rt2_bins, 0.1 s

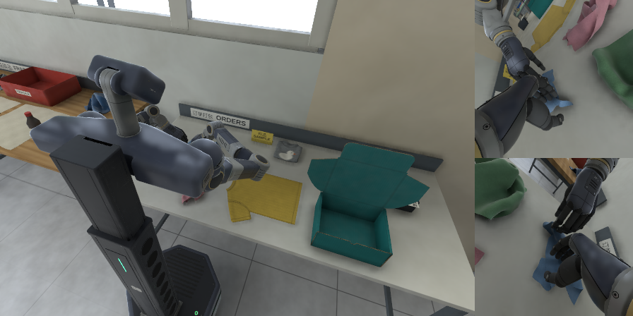R 503 35 45, 8 -2 -100, 22 97 0, 37, tips 15 21 125, 21 73 125, 4 73 125, -13 74 122, -27 76 109. L 490 165 54, 13 0 -99, 0 100 0, 40, tips 14 -19 124, 21 -74 125, 4 -74 125, -13 -75 121, -28 -77 109. Base. Camera -417 -473 923, 72 22 -66, 33 -94 4

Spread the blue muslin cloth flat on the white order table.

0 128 128 124 128 128 128 154 128 128 128 128 128 128 128 128 128 128 128 128 128 128 128 128 128 123 128 128 128 147 128 128 128 128 128 128 128 128 128 128 128 128 128 128 128 128 128 128
